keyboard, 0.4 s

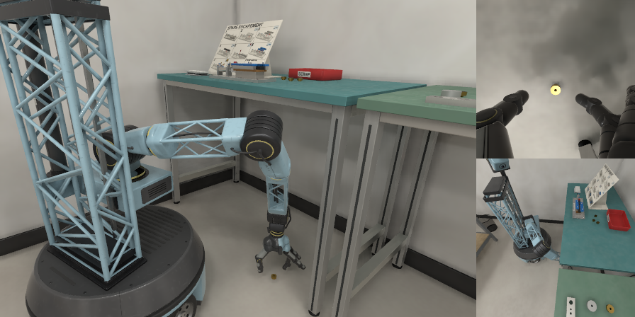R 170 889 999, 0 100 1, 99 0 17, 89, tips 0 -63 176, 30 125 157, 0 49 177, -30 123 159. Base. Camera 951, 0 35 94, 100 -1 0

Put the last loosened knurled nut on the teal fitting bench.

> d2 f15 x30 thumb 0 9 0 middle 0 -14 -14
